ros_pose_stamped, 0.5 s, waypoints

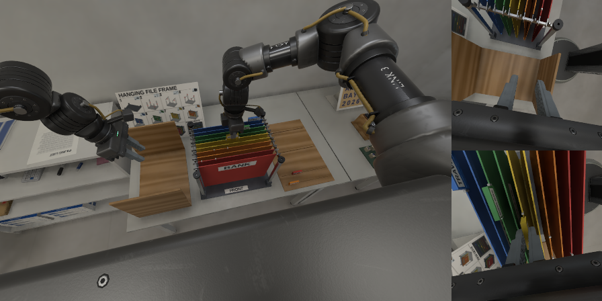R 514 -128 298, 0 0 -100, -100 2 0, 8. L 448 198 376, -1 -34 -94, -100 2 0, 31. Base. Head -12 59. Camera 116 -14 861, 50 -11 -86, -21 -98 0
right_pose: {position: {x: 0.5142, y: -0.1277, z: 0.2976}, orientation: {x: -0.701, y: 0.713, z: 0.000, w: 0.000}}
right_gripper: {position: 0.0078}
left_pose: {position: {x: 0.4478, y: 0.1984, z: 0.3758}, orientation: {x: 0.690, y: -0.702, z: 0.122, w: 0.124}}
left_gripper: {position: 0.0306}
base: {forward: 0.0000, left: 0.0000, turn_left: 0.000}
head: {pan: -0.210, tilt: 1.032}

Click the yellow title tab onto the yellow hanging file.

right_pose: {position: {x: 0.5144, y: -0.1283, z: 0.3026}, orientation: {x: -0.701, y: 0.713, z: 0.000, w: 0.000}}
right_gripper: {position: 0.0000}
left_pose: {position: {x: 0.4483, y: 0.1985, z: 0.3755}, orientation: {x: 0.690, y: -0.702, z: 0.121, w: 0.123}}
base: {forward: 0.0000, left: 0.0000, turn_left: -0.001}
